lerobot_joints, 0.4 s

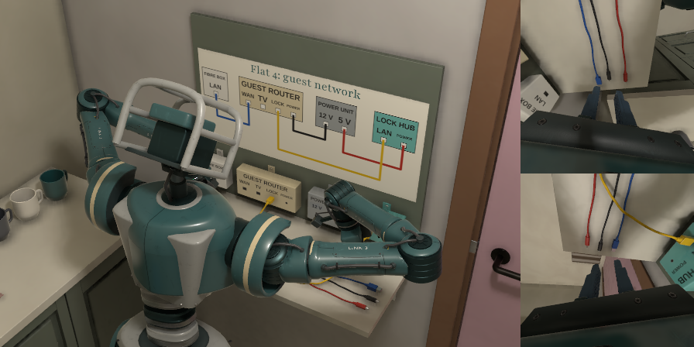R joints 114 70 -114 135 -100 95 -51, 345 -319 129, 14 -29 -95, 91 42 0, 26. L joints 120 50 -120 135 -91 87 -32, 340 238 128, 12 28 -95, -92 39 0, 27. Torso joints 447. Base. Camera -884 -794 1284, 70 44 -56, 52 -85 -2
{"right_j1.pos": 113.8, "right_j2.pos": 70.5, "right_j3.pos": -113.9, "right_j4.pos": 135.4, "right_j5.pos": -100.3, "right_j6.pos": 95.1, "right_j7.pos": -51.5, "right_grip.pos": 23, "left_j1.pos": 120.0, "left_j2.pos": 50.2, "left_j3.pos": -120.4, "left_j4.pos": 135.2, "left_j5.pos": -91.2, "left_j6.pos": 87.3, "left_j7.pos": -32.4, "left_grip.pos": 24, "t1.pos": 446.8, "forward.pos": 0.0, "left.pos": 0.0, "turn_left.pos": 0.0}

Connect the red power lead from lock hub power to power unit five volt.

{"right_j1.pos": 109.8, "right_j2.pos": 74.2, "right_j3.pos": -116.0, "right_j4.pos": 137.5, "right_j5.pos": -102.5, "right_j6.pos": 96.6, "right_j7.pos": -36.3, "right_grip.pos": 23, "left_j1.pos": 118.2, "left_j2.pos": 59.5, "left_j3.pos": -125.2, "left_j4.pos": 138.0, "left_j5.pos": -95.1, "left_j6.pos": 89.8, "left_j7.pos": -21.3, "left_grip.pos": 24, "t1.pos": 446.8, "forward.pos": 0.0, "left.pos": 0.0, "turn_left.pos": 0.0}
